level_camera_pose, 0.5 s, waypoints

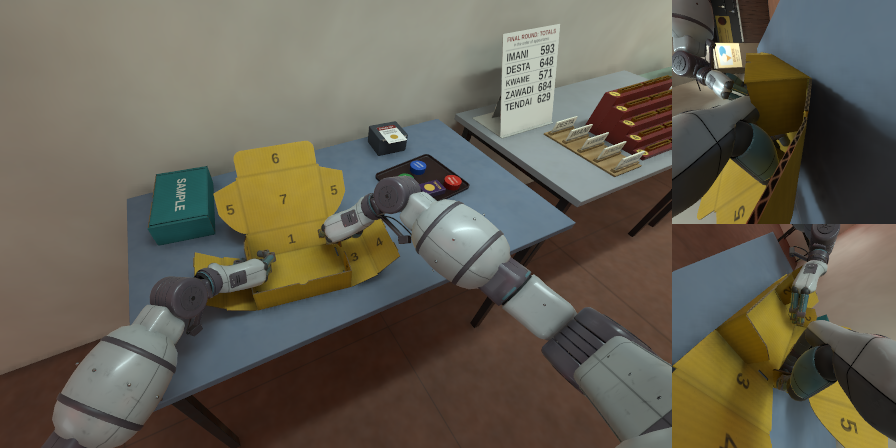R 5 692 592, -12 89 45, -96 1 -28, 0, tips 21 49 152, 26 65 153, 6 66 154. L -230 715 528, -13 55 83, -99 0 -16, 27, tips 21 -34 153, 30 -81 154, 6 -82 154. Base. Head -10 47. Camera 749, 0 73 68, 100 0 0
R501673398488589545404501472000t500500500i500500500m500500500 L443679382487555583401500484027t500500500i500500500m500500500 B500500500 E500500

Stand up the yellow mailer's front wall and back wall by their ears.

R502676396483578560404501472000t504534483i503481492m501487493 L443680382487552584401500484028t499500500i500501500m501499500
